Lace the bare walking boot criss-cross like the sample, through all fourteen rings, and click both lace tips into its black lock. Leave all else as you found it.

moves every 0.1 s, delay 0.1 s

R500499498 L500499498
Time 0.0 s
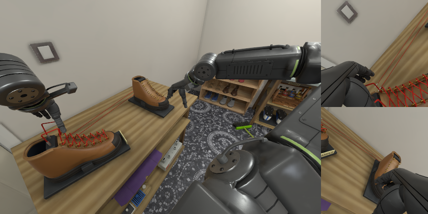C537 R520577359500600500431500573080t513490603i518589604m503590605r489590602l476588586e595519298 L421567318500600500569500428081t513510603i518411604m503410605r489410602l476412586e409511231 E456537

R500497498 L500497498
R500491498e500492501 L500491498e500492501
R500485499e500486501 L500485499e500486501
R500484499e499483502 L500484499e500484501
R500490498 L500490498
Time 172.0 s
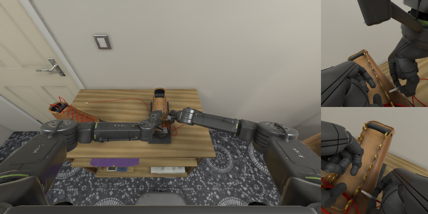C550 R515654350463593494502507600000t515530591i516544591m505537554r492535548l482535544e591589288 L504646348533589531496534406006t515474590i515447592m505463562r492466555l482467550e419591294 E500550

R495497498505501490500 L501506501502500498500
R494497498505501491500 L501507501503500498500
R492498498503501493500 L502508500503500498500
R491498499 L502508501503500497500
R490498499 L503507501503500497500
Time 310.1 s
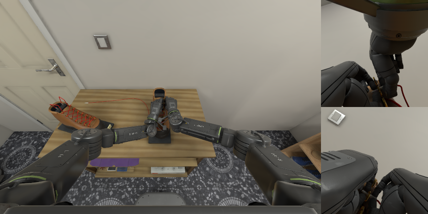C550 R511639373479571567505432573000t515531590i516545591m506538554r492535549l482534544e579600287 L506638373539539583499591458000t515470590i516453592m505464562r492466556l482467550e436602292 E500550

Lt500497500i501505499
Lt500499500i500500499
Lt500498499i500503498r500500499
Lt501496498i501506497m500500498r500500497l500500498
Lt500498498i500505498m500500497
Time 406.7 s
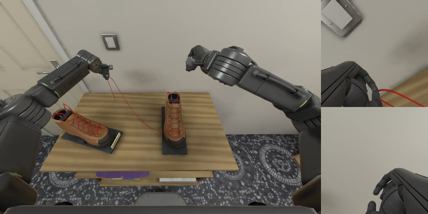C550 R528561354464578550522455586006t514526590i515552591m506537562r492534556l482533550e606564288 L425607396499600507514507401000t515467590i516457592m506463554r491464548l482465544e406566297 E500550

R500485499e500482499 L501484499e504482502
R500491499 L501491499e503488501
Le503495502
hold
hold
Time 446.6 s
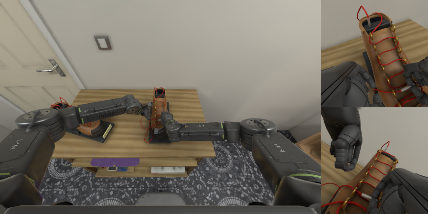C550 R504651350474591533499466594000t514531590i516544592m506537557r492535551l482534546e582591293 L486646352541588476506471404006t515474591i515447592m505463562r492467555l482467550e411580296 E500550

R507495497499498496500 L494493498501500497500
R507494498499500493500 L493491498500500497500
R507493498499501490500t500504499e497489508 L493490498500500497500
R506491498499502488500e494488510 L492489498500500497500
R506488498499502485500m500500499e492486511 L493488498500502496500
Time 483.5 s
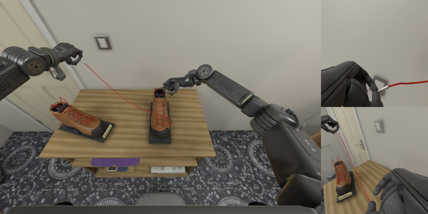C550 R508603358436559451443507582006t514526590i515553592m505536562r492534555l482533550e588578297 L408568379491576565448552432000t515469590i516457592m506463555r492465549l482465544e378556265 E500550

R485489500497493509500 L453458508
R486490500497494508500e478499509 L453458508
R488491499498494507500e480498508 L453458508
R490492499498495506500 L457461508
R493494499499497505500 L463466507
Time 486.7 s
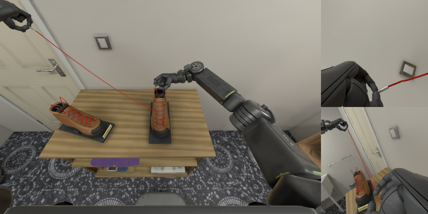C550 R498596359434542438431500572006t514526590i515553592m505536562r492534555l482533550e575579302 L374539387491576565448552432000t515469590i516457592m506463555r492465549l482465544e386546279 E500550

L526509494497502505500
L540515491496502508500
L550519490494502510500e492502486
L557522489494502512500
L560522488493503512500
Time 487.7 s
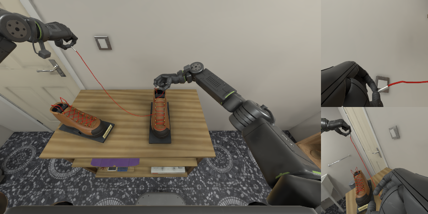C550 R498597359434542438431500572006t514526590i515553592m505536562r492534555l482533550e575579302 L412556379472579554433525430000t515469590i516457592m506463555r492465549l482465544e382549274 E500550

L560524486496503510500e513500519
L558526483499503507500
L555527479504503503500
L552529475508503498500
L550531472512503495500
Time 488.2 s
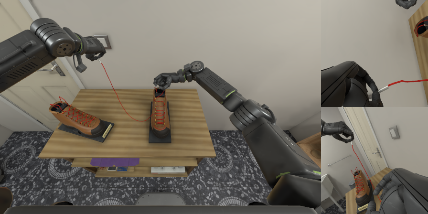C550 R498595359434542438431500572006t514526590i515553592m505536562r492534555l482533550e575579302 L437566372464577553428513432000t515469590i516457592m506463555r492465549l482465544e386549280 E500550

L548532471514503493500
R499500498 L548532470515504492500
R491503496 L549532470515504491500
R482507493 L549531471515504491500
R472511488 L544529473514503492500
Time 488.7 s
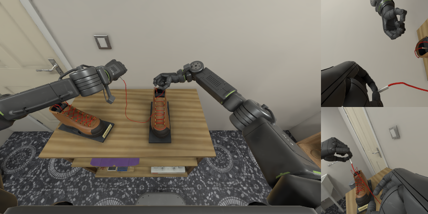C550 R497596359434542438431500572006t514526590i515553592m505536562r492534555l482533550e574579302 L459580360474567569427533440000t515469590i516457592m506463555r492465549l482465544e387561281 E500550

R468514486e486506499 L538525476513502493500
R470513485 L529519482510502495500
R476511486 L520512487507502497500
R485508488 L511506493
R491504492
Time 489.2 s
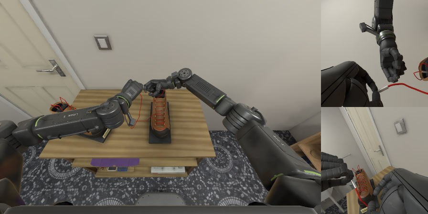C550 R485602354434542437431500572006t514526590i515553592m505536562r492534555l482533550e570583301 L475591351483556581430550450000t515469590i516457592m506463555r492465549l482465544e394577282 E500550

R497501495
hold
hold
hold
hold
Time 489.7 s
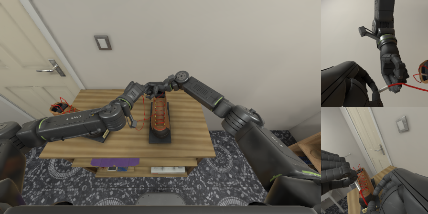C550 R482603352434542438431500572006t514526590i515553592m505536562r492534555l482533550e570584301 L476592351483556581430551451000t515469590i516457592m506463555r492465549l482465544e394578283 E500550

L500499499
L499499499
hold
hold
hold
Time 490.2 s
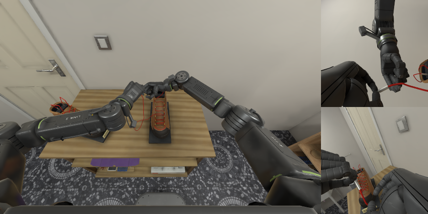C550 R482603352434542438431500572006t514526590i515553592m505536562r492534555l482533550e570584301 L476592351483556581429551451000t515469590i516457592m506463555r492465549l482465544e394578282 E500550

hold
hold
hold
hold
hold
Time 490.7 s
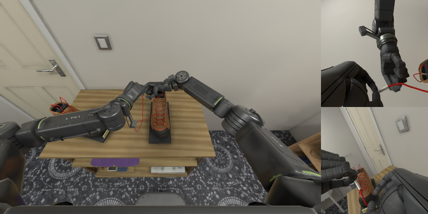C550 R482603352434542438431500572006t514526590i515553592m505536562r492534555l482533550e570584301 L476592351483556581430551451000t515469590i516457592m506463555r492465549l482465544e394578282 E500550

hold
hold
R499501496
R498503494
R497505491
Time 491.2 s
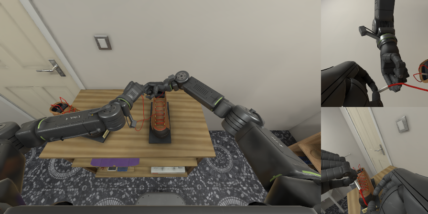C550 R482603352434542438431500572006t514526590i515553592m505536562r492534555l482533550e570584301 L476592351483556581430551451000t515469590i516457592m506463555r492465549l482465544e394578282 E500550

R497505489
R497504490
R498502493
hold
hold
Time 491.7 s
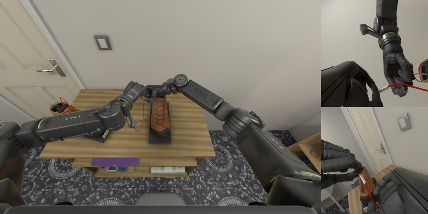C550 R480606348434542438431500572006t514526590i515553592m505536562r492534555l482533550e571586300 L476592351483556581430551451000t515469590i516457592m506463555r492465549l482465544e394578282 E500550

hold
Rt500502500i500497500
Rt500504500i501494500
hold
Rt500503500i501494499
Rt500503500i500494499
Rt500503500i500495499
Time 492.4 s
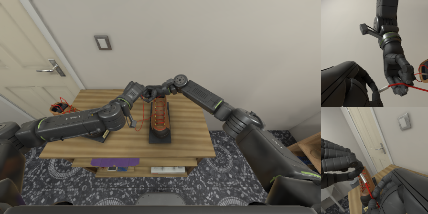C550 R480606348434542438431500572000t514530591i516547592m505536562r492534555l482533550e571586300 L476592351483556581430551451000t515469590i516457592m506463555r492465549l482465544e394578282 E500550

Rt500503500i501496499
Rt500504500i501495499
Rt500505499i501495498
Rt500505499
Rt500504498i500496497
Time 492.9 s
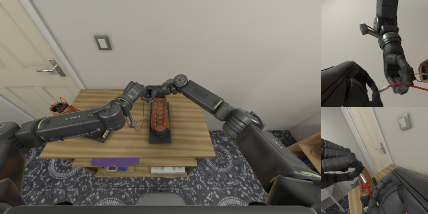C550 R480606348434542438431500572000t515532592i516543593m505536562r492534555l482533550e571586300 L476592351483556581430551451000t515469590i516457592m506463555r492465549l482465544e394578282 E500550

Rt501506497i501494496m500500498r500500498l500500498
Rt501506496m500500497
Rr500500497 Lt500496498i501503498
Rm500500497l501500498 Lt500497499m500500501l500501501
Rr500500498 Lr500500501
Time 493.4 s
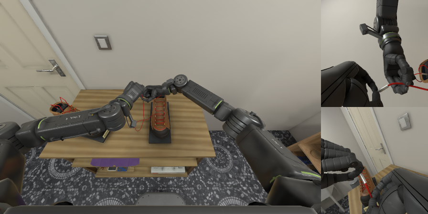C550 R480606348434542438431500572000t515532591i516543592m505536560r492534553l482533548e571586300 L476592351483556581430551451000t515469590i516457592m506463555r492465549l482465544e394578282 E500550

Rm500500497r500500498l500500498 Lm500500502l501501502
Rr500500498l500500498 Lr500500501
Rm500500498
Rm500501498r500501499l500501498 Lt500498499i500502499
Lt500499500i500501500
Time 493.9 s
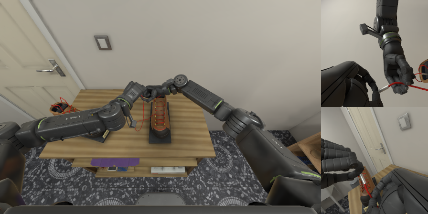C550 R480606348434542438431500572000t515532591i516543592m505536556r492533550l482533545e571586300 L476592351483556581430551451000t515469590i517457592m506463557r492465550l482466546e394578282 E500550

Rr499501499 Lt500501500i500499500
Lt500502500
Rr500501499 Lt500503500i500498500
Rr500501499 Lt500505500i499493500m500500501r500500501l500500501
Lt500505500i499491500m500500503r500500502
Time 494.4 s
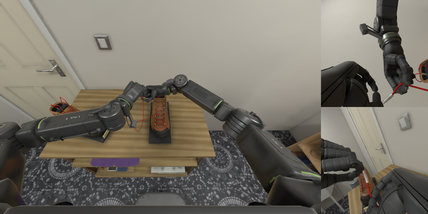C550 R480606348434542438431500572000t515532591i516543592m505537555r492535549l482534544e571586300 L476592351483556581430551451000t515471591i516455592m506463557r492465550l482466546e394578282 E500550

Lt500502500i499493500m500500504l500501502
Lm499500504r500500502l500501502
Li499499500l500501502
Lr500500502
Lm500500501l500500501
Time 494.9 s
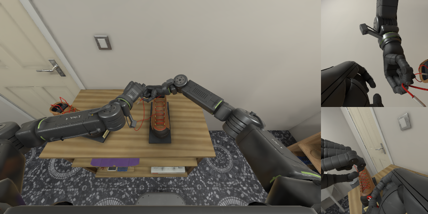C550 R480606348434542438431500572000t515532591i516543592m505537555r492535548l482534544e571586300 L476592351483556581430551451006t515474590i515447592m505463562r492465553l482468548e394578282 E500550

Ll500500501
Lr500501501
hold
L500497496
L499495493r500500501
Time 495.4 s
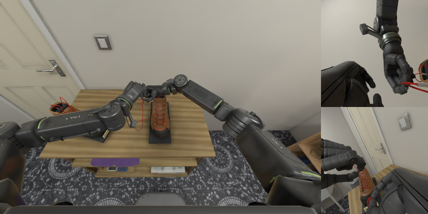C550 R480606348434542438431500572000t515532591i516543592m505537555r492535548l482534544e571586300 L476592351483556581430551451006t515474590i515447592m505463562r492466555l482468550e394578282 E500550

R501499499503497498500 L499494489501500501500
R501498499506494496500 L500496487501501502500
R501496499509491493500 L502501487503502506500
R501495499511490492500 L504506487504504510500
R502495499513488490500 L507511488506506514500e501501501
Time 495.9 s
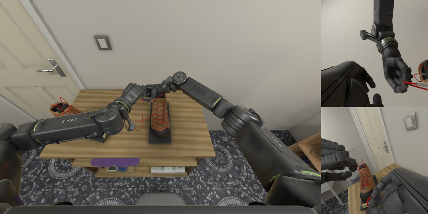C550 R481605348442550436426499567000t515532591i516543592m505537555r492535548l482534544e569584301 L475591347482553583427549453006t515474590i515447592m505463562r492466556l482468550e393577281 E500550

R502495499514487490500 L509515489506507517500e502502502
R502495499514487490500 L511518490507508518500e504503503
R501495499514487490500 L511520490507508519500
R502496498514487489500 L510520489507508519500
R501495498513487489500 L510519490507508519500
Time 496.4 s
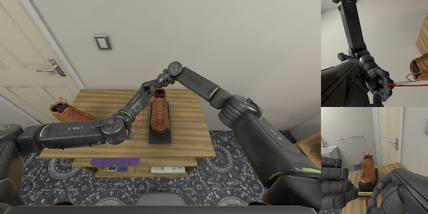C550 R482604348464571440414499551000t515532591i516543592m505537555r492535548l482534544e565576305 L479598342480538590411532466006t515474590i515447592m505463562r492466556l482468550e394579282 E500550

R501495498513487490500 L509518492508508519500
R501495499514487490500e488477507 L509517496508507518500
R502495498514486490500e490473507 L508515499507507517500
R502496498514486490500e490473506 L507511502505506515500
R502496498513487490500e490474505 L505507503504505511500
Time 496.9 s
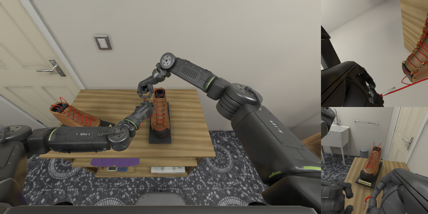C550 R483603349488587451405505532000t515532591i516543592m505537555r492535548l482534544e561567308 L483605341482522596402508479006t515474590i515447592m505463562r492466556l482468550e396581283 E500550

R502496498513487490500 L504504503503503508500
R502496497513488490500
R501496497511490492500
R501497498509492494500
R501498498506495496500e495490501
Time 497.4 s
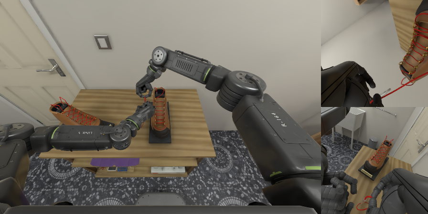C550 R484602349509594468402515516000t515532591i516543592m505537555r492535548l482534544e558558310 L484606342483517597401500483006t515474590i515447592m505463562r492466556l482468550e397580284 E500550

hold
R501499498501499499500
hold
hold
hold
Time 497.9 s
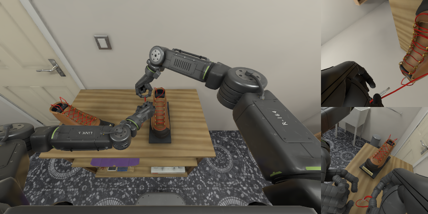C550 R484602349513595472402517513000t515532591i516543592m505537555r492535548l482534544e557555310 L484607342483517597401500483006t515474590i515447592m505463562r492466556l482468550e397580284 E500550

hold
hold
hold
L501499502499500500500
L501499504498500500500
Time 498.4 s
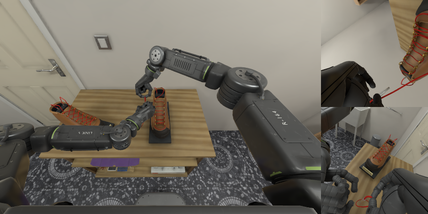C550 R484602349513595472402517513000t515532591i516543592m505537555r492535548l482534544e557555310 L484607342483517597401500483006t515474590i515447592m505463562r492466556l482468550e397580284 E500550

L501499507497500500500
L501498508497500500500
L500498509497500500500
L500498509497500500500
L500499507
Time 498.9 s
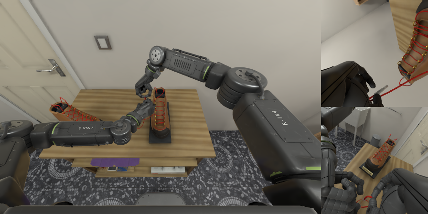C550 R484602349513595472402517513000t515532591i516543592m505537555r492535548l482534544e557555310 L484607346483521596401499483006t515474590i515447592m505463562r492466556l482468550e397579285 E500550

L501499505498500500500
hold
hold
hold
L501499498
L501499498499500499500e500496502
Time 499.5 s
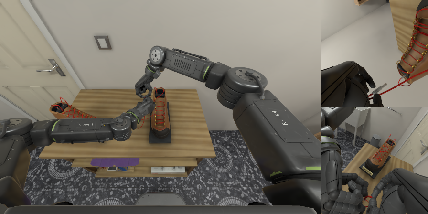C550 R484602349513595472402517513000t515532591i516543592m505537555r492535548l482534544e557555310 L484606348483524596401499483006t515474590i515447592m505463562r492466556l482468550e398577286 E500550

L500499498
L500499498
hold
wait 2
Lt500496500i501505500
hold
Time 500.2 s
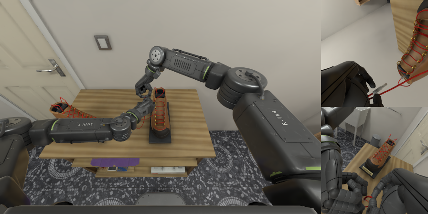C550 R484602349513595472402517513000t515532591i516543592m505537555r492535548l482534544e557555310 L484607347484525595401500483006t515474590i515447592m505463562r492466556l482468550e397577286 E500550

Lt500496500i501505500
Li500505500
Lt500498500i500505500
Lt500497500i501505499
Lt500500499i500502498
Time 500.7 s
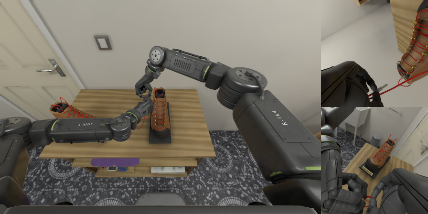C550 R484602349513595472402517513000t515532591i516543592m505537555r492535548l482534544e557555310 L484607347484525595401500483000t515469591i515454593m505463562r492466556l482468550e397577286 E500550

Lt501497497i501504497m500500498r500500498l500499499
Lm500500497l501500498
Lt501496498i501504498r500500497l501500498
Lt500496498m500500497l501500498
Lr499500498l500500498
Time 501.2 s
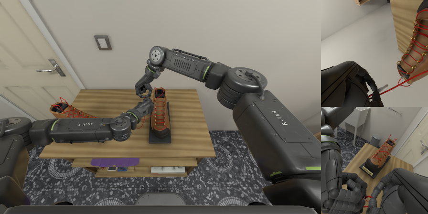C550 R484602349513595472402517513000t515532591i516543592m505537555r492535548l482534544e557555310 L484607347484525595401500483000t515469590i516455592m505463560r492466553l482467548e397577286 E500550

Lm500500497r499500498l500500498
hold
Lt500496499m500500497r500500498l500499498
hold
hold
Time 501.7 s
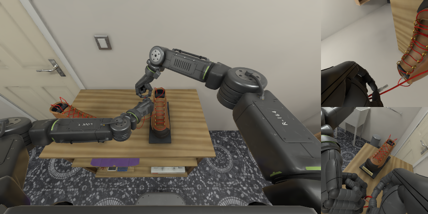C550 R484602349513595472402517513000t515532591i516543592m505537555r492535548l482534544e557555310 L484607347484525595401500483000t515469590i516455592m505463556r491466551l482467545e397577286 E500550

Lr500499499l500499499
hold
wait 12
Rt500502498i500499498m500500502r500500501l500500501
Rt500497499i499505499m500500505r500499504l500499504
Rt500494499i499509499m500499507r500499506
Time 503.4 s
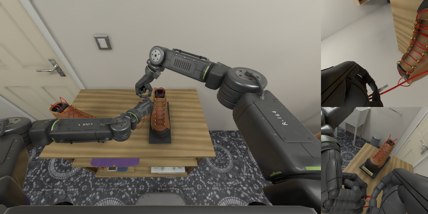C550 R484602349513595472402517513000t515532591i516544592m505537556r492535549l482534544e557555310 L484607347484525595401500483000t515469590i516455592m505463554r492465549l482466544e397577286 E500550

Rt500494500i499509500r500499505
Rr500499504
Rm500500501r500500502l500500501
Rr500500501
Rl500500501
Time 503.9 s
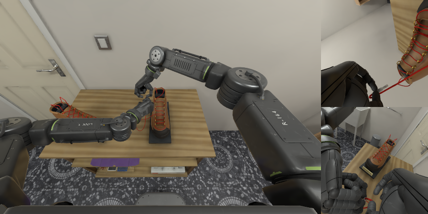C550 R484602349513595472402517513006t515526590i515553592m505536562r492534555l482533548e557555310 L484607347484525595401500483000t515469590i516455592m505463554r492465549l482466544e397577286 E500550

Rl501500501
hold
hold
Rl500500501
hold
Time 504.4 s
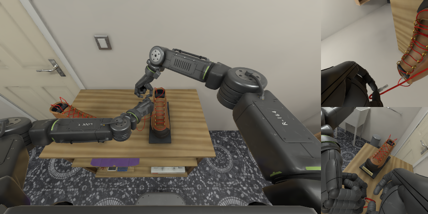C550 R484602349513595472402517513006t514526590i515553592m505536562r492534556l482533549e557555310 L484607347484525595401500483000t515469590i516455592m505463554r492465549l482466544e397577286 E500550

hold
hold
hold
hold
hold
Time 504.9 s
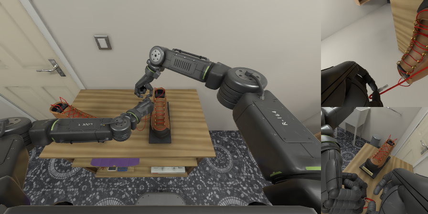C550 R484602349513595472402517513006t514526590i515553592m505536562r492534556l482533550e557555310 L484607347484525595401500483000t515469590i516455592m505463554r492465549l482466544e397577286 E500550

hold
hold
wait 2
Lt501496498r500499499
hold
hold
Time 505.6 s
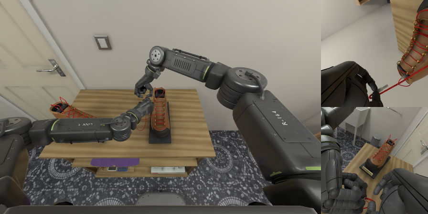C550 R484602349513595472402517513006t514526590i515553592m505536562r492534556l482533550e557555310 L484607347484525595401500483000t515469590i516455592m505463554r492465549l482466544e397577286 E500550

R504495501 L501500500498498497500
R508491503 L500502501496496493500
R511489505501503500500 L500503502494494489500
R514491505503505500500 L500504503493493487500
R516495504506509500500 L499505504492492486500
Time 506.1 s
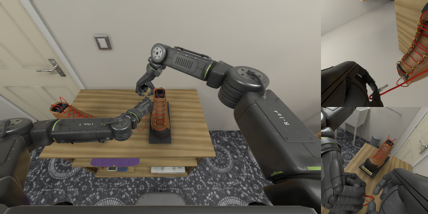C550 R486600350512595472402517514006t514526590i515553592m505536562r492534556l482533550e558554310 L484607348482530594402506479000t515469590i516455592m505463554r492464548l482466544e398578286 E500550

R517500503508513500500 L499505505491491485500
R517505502509517500500 L499505504491490485500
R517508501510518500500 L499505504491490484500
R517509501511519500500 L498506504491490484500
R517509501512519500500e527490493 L498505505491491484500e504505501
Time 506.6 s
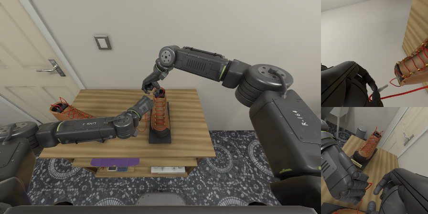C550 R493601352508598482408515536006t514526590i515553592m505536562r492534556l482533550e570552308 L483611350478547585410524464000t515469590i516455592m505463554r492464548l482466544e399582286 E500550

R517510501512520500500 L498506505491491484500
R517510501511520500500 L498505505491490484500
R517510500511520500500 L497506505491490485500
R517510501511519499500 L497505505491490485500
R516510501511519499500 L497505505491491484500
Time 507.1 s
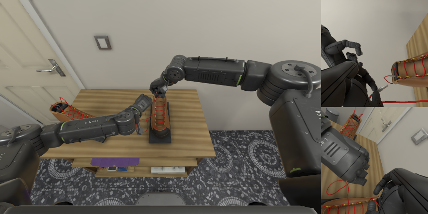C550 R500605354506600497423506564006t514526590i515553592m505536562r492534556l482533550e581548305 L481614353480565574425538446000t515469590i516455592m505463554r492464548l482466544e401585285 E500550

R516511501511520499500 L497506505491491484500
R516511501511520500500 L497507505491491484500
R515511501512519501500 L498509505492490484500
R513513501512518503500 L499512505491490484500
R509514500512516505500 L499515505491490485500e506508499
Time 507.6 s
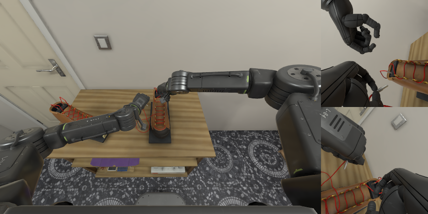C550 R507610355508599512446494584006t514526590i515553592m505536562r492534556l482533550e586550303 L480618355488578561444545431000t515469590i516455592m505463554r492464548l482466544e402588284 E500550

R504517499512512509500 L499519506491491485500e506508499
R499520498513509512500 L500522506491491484500e507510498
R496522498513507515500 L500524506491491484500
R494523497514506517500 L500525506491490484500
R493524497514505518500e502543488 L500526506491490485500
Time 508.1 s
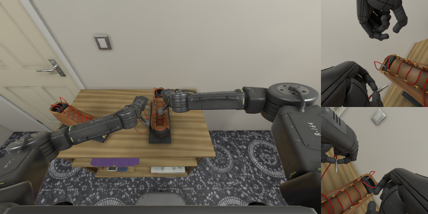C550 R508618356498595530465471589006t514526590i515553592m505536562r492534556l482533550e588563301 L480627358501588547467545417000t515469590i516455592m505463554r492464548l482466544e405593283 E500550

R493525497514505518500e500544486 L500526506491490484500
R493524498514505518500e496543486 L500526506491490484500
R492524498514505517500e493542485 L500526506492491485500
R492524499513505516500 L501525506492491486500
R492524500511504514500 L503524506493492487500
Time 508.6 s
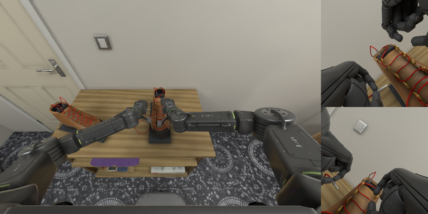C550 R504629356477583550484446582006t514526590i515553592m505536562r492534556l482533550e588582295 L481639361516592535490537408000t515469590i516455592m505463554r492464548l482466544e409599281 E500550

R492523503508503510500 L506521505494493489500
R492522506506502507500 L508517504495495491500
R492520508 L510512504
R493517508 L511508503499499497500
R495512506 L509504502500499499500
